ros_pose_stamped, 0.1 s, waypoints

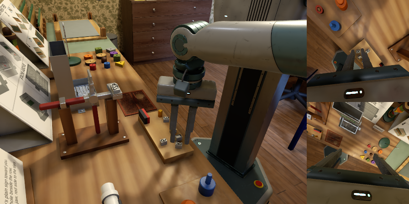R 444 -444 347, 0 0 -100, 0 -100 0, 128. L 502 90 62, 0 0 -100, 65 -76 0, 26. Base. Camera 843 357 452, -56 -62 -55, -75 66 3
right_pose: {position: {x: 0.4436, y: -0.4441, z: 0.3470}, orientation: {x: -1.000, y: 0.000, z: 0.001, w: 0.001}}
right_gripper: {position: 0.1280}
left_pose: {position: {x: 0.5023, y: 0.0901, z: 0.0625}, orientation: {x: 0.939, y: 0.344, z: 0.000, w: 0.001}}
left_gripper: {position: 0.0258}
base: {forward: 0.0000, left: 0.0000, turn_left: 0.000}

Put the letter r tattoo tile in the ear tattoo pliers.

right_pose: {position: {x: 0.4438, y: -0.4443, z: 0.3469}, orientation: {x: -1.000, y: 0.000, z: 0.001, w: 0.001}}
left_pose: {position: {x: 0.5023, y: 0.0901, z: 0.0385}, orientation: {x: 0.937, y: 0.348, z: -0.001, w: 0.001}}
base: {forward: -0.0003, left: 0.0007, turn_left: 0.000}
